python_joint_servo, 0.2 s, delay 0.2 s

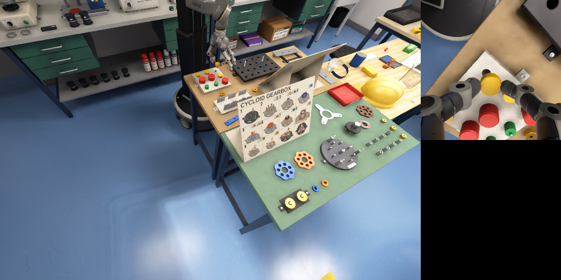R joints 36 35 -2 143 21 3 -76, 306 -191 906, 0 0 -100, 96 27 0, 26, tips 0 -26 176, 30 106 171, 0 23 178, -30 105 170. Torso joints 892. Base. Camera 908 -1034 1588, -32 43 -84, 77 64 4
arm.servo_j([0.631, 0.604, -0.030, 2.491, 0.374, 0.056, -1.329])
arm.gripper.move(0.026)
arm.move_thumb(0.000, -0.026, 0.176)
arm.move_index(0.030, 0.106, 0.171)
arm.move_middle(0.000, 0.023, 0.178)
arm.move_ring(-0.030, 0.105, 0.170)
torso.move(0.892)
base.move(0.000, 0.000, 0.000)

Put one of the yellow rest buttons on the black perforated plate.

arm.servo_j([0.276, 0.503, -0.118, 2.464, 0.246, 0.218, -0.860])
arm.gripper.move(0.011)
arm.move_thumb(0.000, -0.014, 0.171)
arm.move_index(0.030, 0.099, 0.175)
arm.move_middle(0.000, 0.004, 0.172)
arm.move_ring(-0.030, 0.096, 0.176)
